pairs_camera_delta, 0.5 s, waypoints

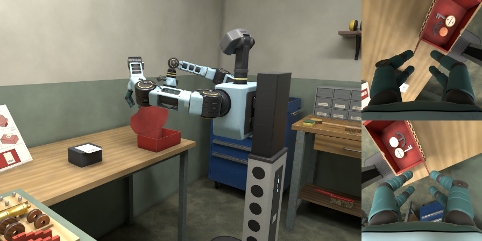R -83 -133 1692, -17 97 17, -48 -23 85, 32, tips 19 -24 131, 19 24 131, -19 24 131, -19 -24 131. L -239 -88 1484, -2 93 36, 98 9 -18, 32, tips 19 24 131, 19 -24 131, -19 -24 131, -19 24 131. Base. Camera 508, 2 -97 -22

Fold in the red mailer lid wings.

R: position x=+0 y=+8 z=+2 thumb thumb_x=+0 thumb_y=+0 thumb_z=-1 index index_x=+0 index_y=+0 index_z=+0 middle middle_x=+0 middle_y=+0 middle_z=-1 ring ring_x=+0 ring_y=+0 ring_z=+0 | L: position x=+0 y=+8 z=+2 thumb thumb_x=+0 thumb_y=+1 thumb_z=+0 index index_x=+0 index_y=+0 index_z=+0 middle middle_x=+0 middle_y=+0 middle_z=+0 ring ring_x=+0 ring_y=+0 ring_z=+0 | base forward=+0 left=+0 turn_left=+0.0
